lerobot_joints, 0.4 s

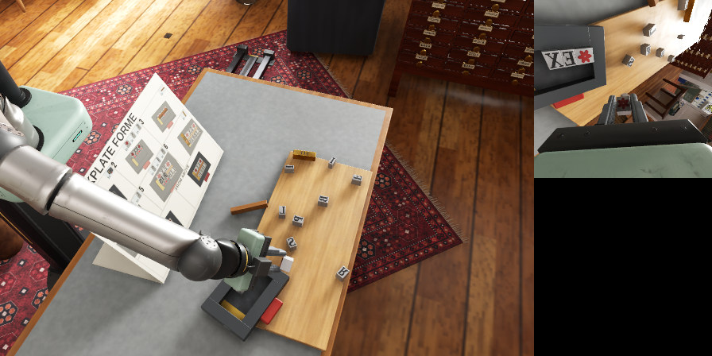R joints 34 65 35 65 12 38 -17, 780 -76 119, 46 49 -74, 8 80 59, 25. Torso joints 594. Base. Camera 903 -435 927, -21 56 -80, 95 32 -3
{"j1.pos": 33.9, "j2.pos": 65.2, "j3.pos": 35.3, "j4.pos": 65.1, "j5.pos": 12.3, "j6.pos": 38.0, "j7.pos": -17.2, "grip.pos": 23, "t1.pos": 594.3, "forward.pos": 0.0, "left.pos": 0.0, "turn_left.pos": 0.0}

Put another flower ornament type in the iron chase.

{"j1.pos": 36.5, "j2.pos": 66.5, "j3.pos": 28.6, "j4.pos": 61.7, "j5.pos": 26.8, "j6.pos": 54.4, "j7.pos": 19.6, "grip.pos": 18, "t1.pos": 594.3, "forward.pos": 0.0, "left.pos": 0.0, "turn_left.pos": 0.0}
